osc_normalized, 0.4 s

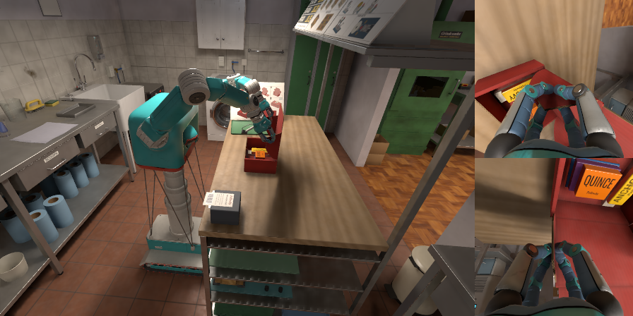R 557 -121 195, 53 9 -84, 47 79 39, 2, tips 0 -7 123, 7 0 122, 0 8 123, -7 0 123. L 558 128 191, 52 -11 -85, 73 57 38, 2, tips 0 9 121, 9 0 122, 0 -6 123, -6 0 123. Base. Camera 479 -1111 688, -7 85 -52, 100 10 3

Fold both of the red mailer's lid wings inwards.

[0.000, 0.077, -0.006, 0.004, 0.003, -0.442, 1.00, 0.000, 0.000, 0.000, 0.005, 0.000, 0.006, 0.000, 0.000, 0.000, 0.000, 0.000, 0.006, -0.004, -0.071, 0.001, -0.005, -0.002, 0.450, 1.00, 0.000, 0.000, 0.000, 0.000, 0.000, 0.000, 0.000, 0.006, -0.006, -0.001, 0.000, -0.006, 0.000, 0.000, 0.000]
